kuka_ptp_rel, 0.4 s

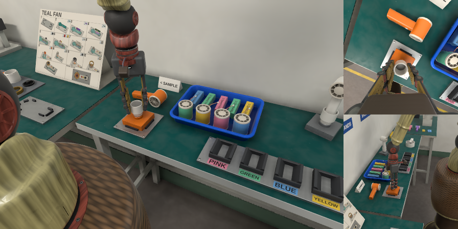R joints -14 11 39 106 0 23 -15, 470 110 75, 1 0 -100, 49 -87 0, 39. Torso joints 257. Camera -23 -287 515, 69 37 -62, 44 -89 -4

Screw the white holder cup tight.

PTP_REL {A1 0.21, A2 -0.03, A3 -0.06, A4 0.23, A5 0.72, A6 -0.42, A7 47.21}
GRIP(29.5)
